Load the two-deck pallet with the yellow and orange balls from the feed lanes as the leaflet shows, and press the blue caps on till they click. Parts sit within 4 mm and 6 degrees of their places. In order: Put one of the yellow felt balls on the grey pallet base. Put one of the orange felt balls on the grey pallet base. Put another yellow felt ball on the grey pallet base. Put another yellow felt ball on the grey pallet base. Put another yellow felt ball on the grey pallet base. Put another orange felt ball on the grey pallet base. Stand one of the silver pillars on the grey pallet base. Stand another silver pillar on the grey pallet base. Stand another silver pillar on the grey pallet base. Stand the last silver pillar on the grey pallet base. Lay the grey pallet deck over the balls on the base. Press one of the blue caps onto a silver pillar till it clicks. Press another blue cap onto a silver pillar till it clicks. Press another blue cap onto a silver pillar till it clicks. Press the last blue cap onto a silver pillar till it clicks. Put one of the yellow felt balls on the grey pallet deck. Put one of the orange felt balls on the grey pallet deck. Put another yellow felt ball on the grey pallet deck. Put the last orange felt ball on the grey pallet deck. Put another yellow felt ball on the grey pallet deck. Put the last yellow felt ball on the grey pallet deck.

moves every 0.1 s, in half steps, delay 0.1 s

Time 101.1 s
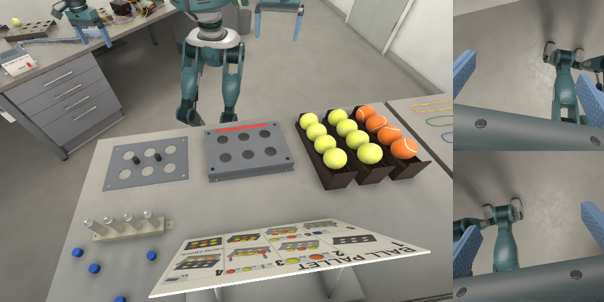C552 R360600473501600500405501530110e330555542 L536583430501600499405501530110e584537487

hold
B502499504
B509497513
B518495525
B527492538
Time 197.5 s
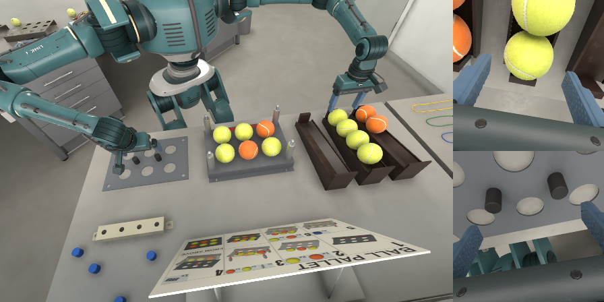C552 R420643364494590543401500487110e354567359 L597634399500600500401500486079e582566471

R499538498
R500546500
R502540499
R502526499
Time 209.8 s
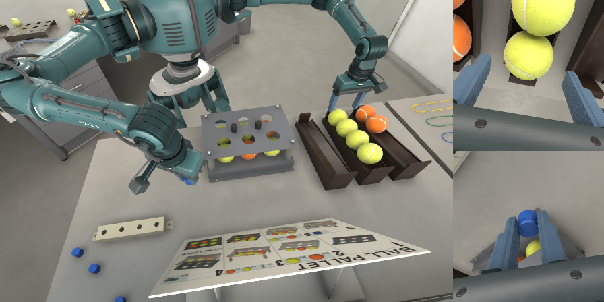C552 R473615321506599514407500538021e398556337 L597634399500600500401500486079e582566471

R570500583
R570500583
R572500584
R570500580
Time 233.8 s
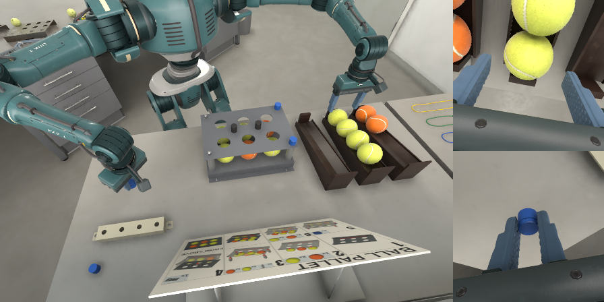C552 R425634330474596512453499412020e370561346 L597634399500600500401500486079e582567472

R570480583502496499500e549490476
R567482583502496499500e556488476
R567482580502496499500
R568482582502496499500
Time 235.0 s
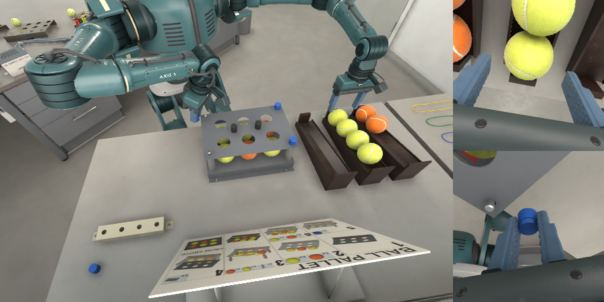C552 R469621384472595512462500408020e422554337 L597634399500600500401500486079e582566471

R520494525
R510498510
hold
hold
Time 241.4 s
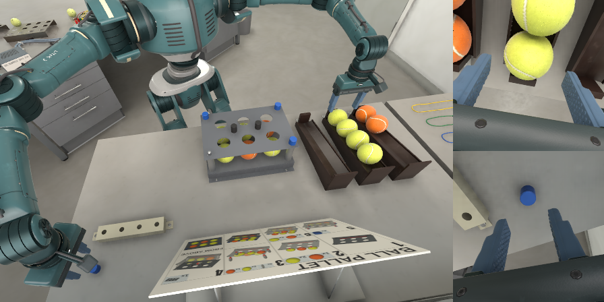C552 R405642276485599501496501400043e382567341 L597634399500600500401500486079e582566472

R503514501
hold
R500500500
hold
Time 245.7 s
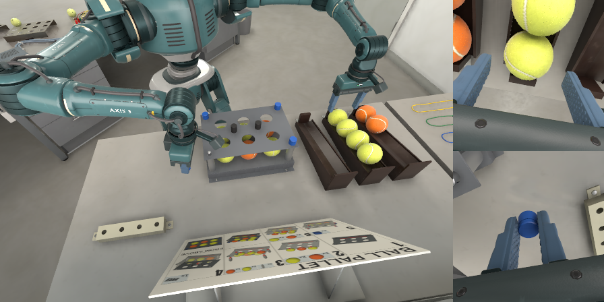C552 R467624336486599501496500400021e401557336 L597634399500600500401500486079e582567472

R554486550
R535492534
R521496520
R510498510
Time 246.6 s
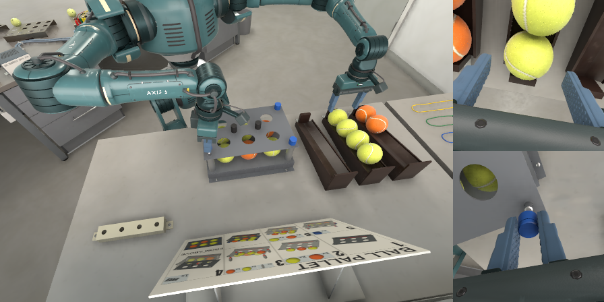C552 R480621349486599501496501400021e414556336 L597634399500600500401500486079e582567472

R501522497e497502499
R499528498501500497500
R500526500
R500526500
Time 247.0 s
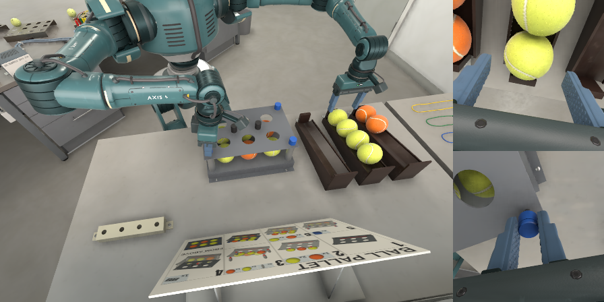C552 R480625349488599501496500400021e414557336 L597634399500600500401500486079e582567472

R500526500
R500524500
R500528500
R499530498
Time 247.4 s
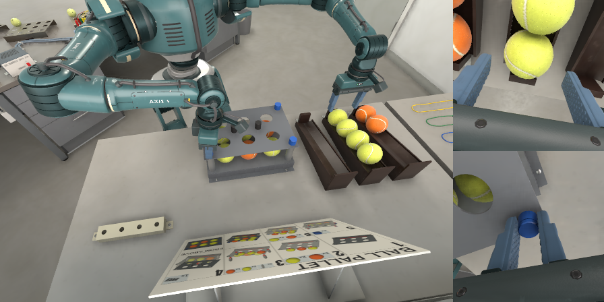C552 R481628349488599500496500400021e414559336 L597633400500600500401500486079e582567472

hold
hold
hold
R497516499
R497508499
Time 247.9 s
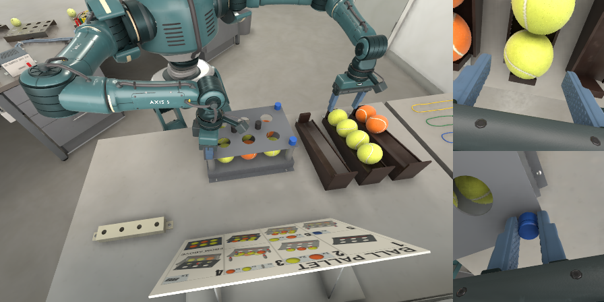C552 R481628349488599501496500400021e414559336 L597634400500600500401500486079e582567472

R497502499
R497498499
R497496499
hold
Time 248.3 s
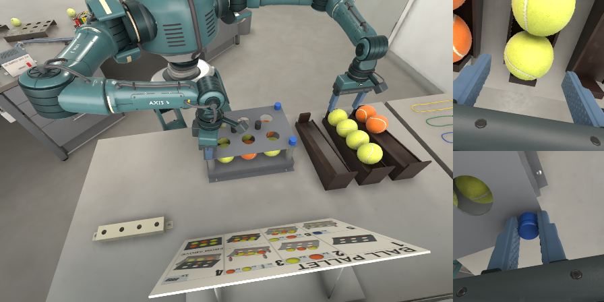C552 R481628349488599501496501400021e414559336 L597634399500600500401500486079e582567472

R500494500
hold
hold
hold
R497498499499500503513
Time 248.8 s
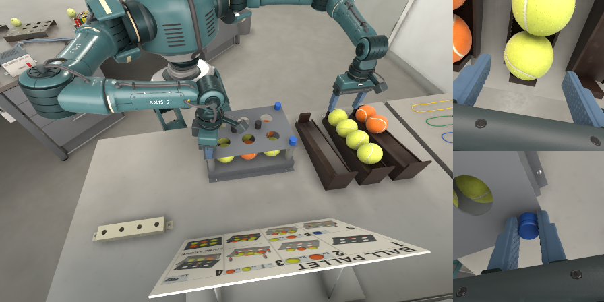C552 R481628349488599501496501400021e414559336 L597634399500600500401500486079e582567472

hold
R500498500
hold
R501494502
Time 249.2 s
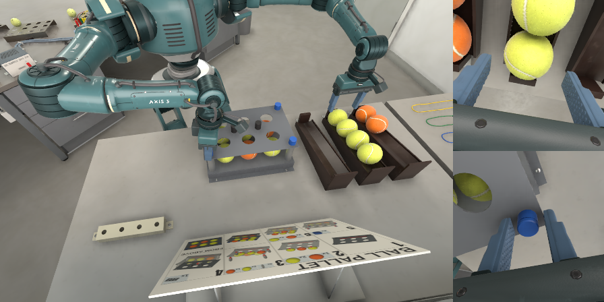C552 R480627349487599501496500400034e414558336 L597634399500600500401500486079e582567472

R501480502
R493470497
R482468491
R459472480500500500536
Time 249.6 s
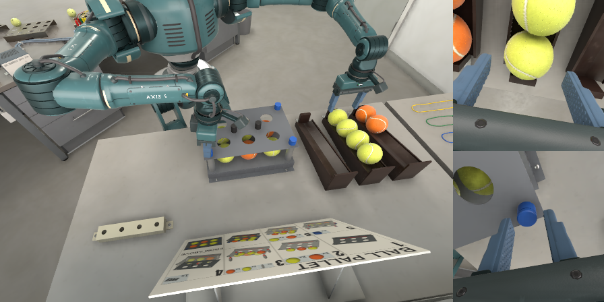C552 R479623348487599501496500400034e413557336 L597634399500600500401500486079e582567472

R431482467e427490504
R410492458e405492510
R404498452
R407500453499500503500
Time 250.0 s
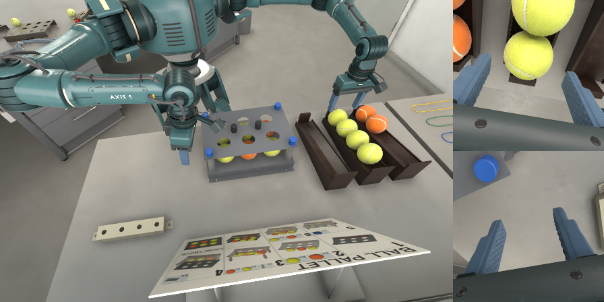C552 R464619340488599501496500400058e398555337 L597634399500600500401500486079e582567472

R418500459
R435500469501500502500
R458500481
R479500488
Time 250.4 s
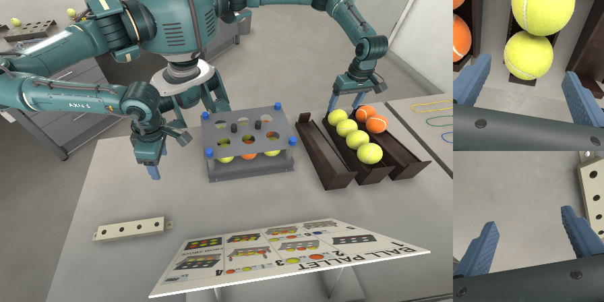C552 R447619332487599501496500400070e381557341 L597634399500600500401500486079e582567472

hold
hold
hold
L500512500
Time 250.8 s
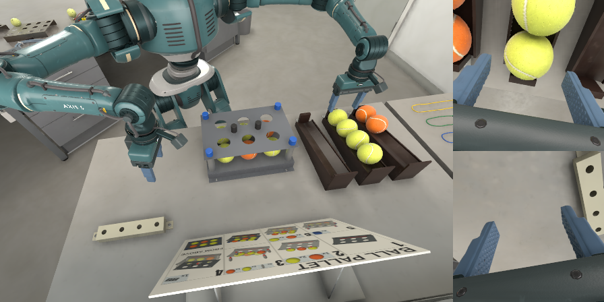C552 R446619331486599501496500400070e379557342 L597634399500600500401500486079e582567472

L500528500
L500548500
L500560500499500498500
L498550501
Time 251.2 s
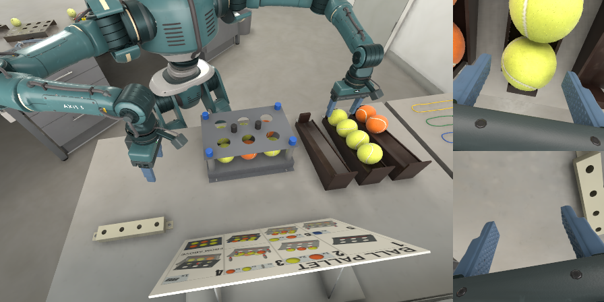C552 R446619331486599501496500400070e379557342 L597641399500600500401500486079e581569471

R498500501 L498530501e499504496
L500514500
hold
hold
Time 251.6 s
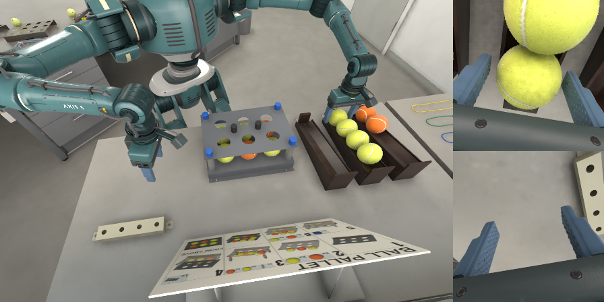C552 R445619331486599501496500400070e378557342 L597647399501600500401501486079e581571470

L500500500500500500476
hold
hold
hold
hold
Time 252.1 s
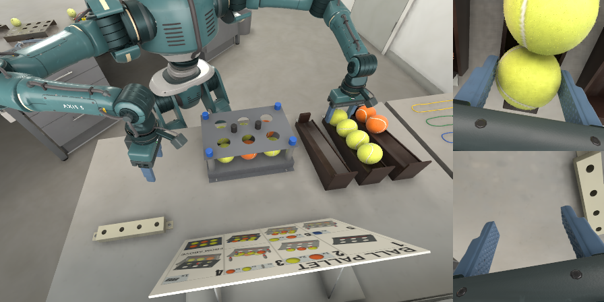C552 R445619331486599501496500400070e378557342 L597647399501600500401501486063e581571470

hold
L500498500
L500486500
L500468500
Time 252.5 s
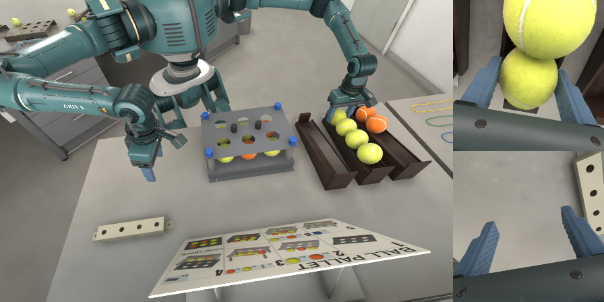C552 R445619331486599501496500400070e378557342 L597647399501600500401501486057e581571470

L499440498
L496414498500500500497
L487400495
L473402489
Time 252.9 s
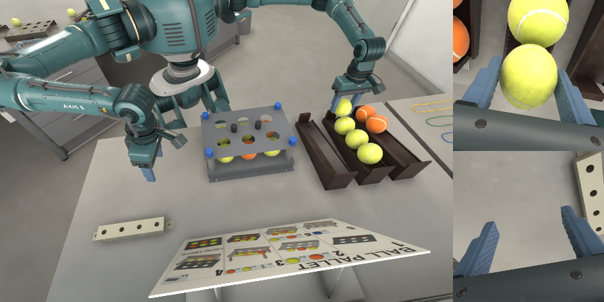C552 R445619331486599501496500400070e378557342 L597632399501600499401501486056e582567472

L449414479502500499496e498464487
L427434468501500502509e496466473
L411460462501500502500
L404482459
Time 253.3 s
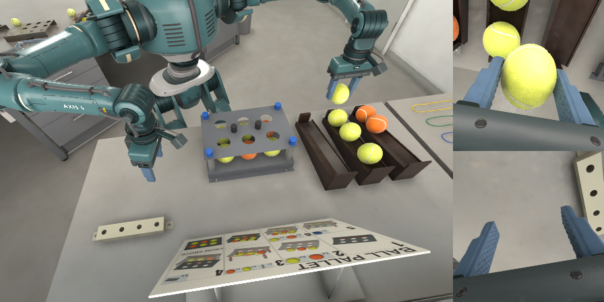C552 R445619331486599501496500400070e378557342 L584615393501600500401501486055e581560470

L401494459
L400498457
L400500457
L400500457e478494433
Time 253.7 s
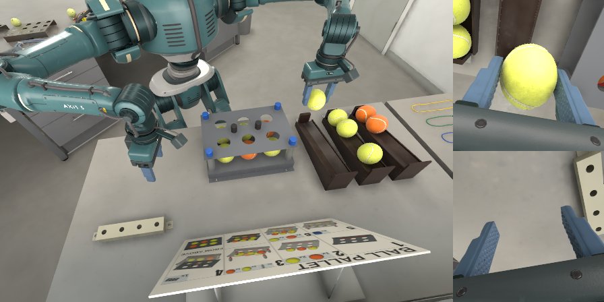C552 R445619331486599501496500400070e378557342 L562614384501600500401501486056e579559458

L399500455e473490433
Re500496500 L400500457
L400500457
L399500455
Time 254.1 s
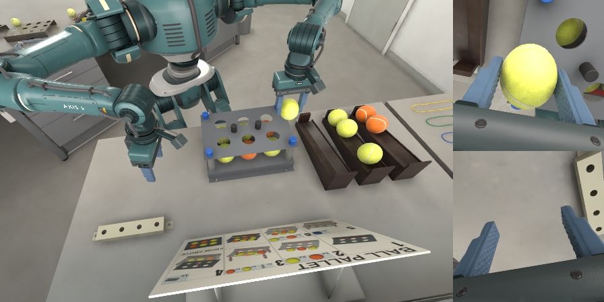C552 R445619331486599501496500400070e378557342 L539614374501600500401501486056e573557443

L400504457
L404506459
L417512465
L437518473
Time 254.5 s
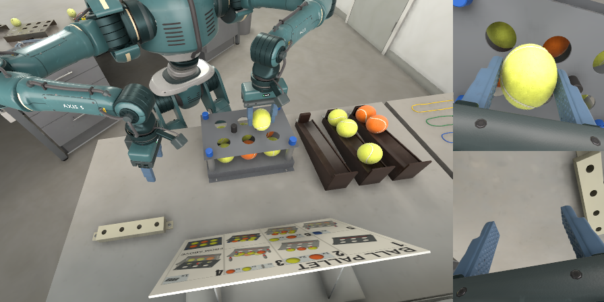C552 R445619331486599501496500400070e379557342 L518615365501600500401501486056e563558427

L465532485
L487542495
L497538499
L500528500
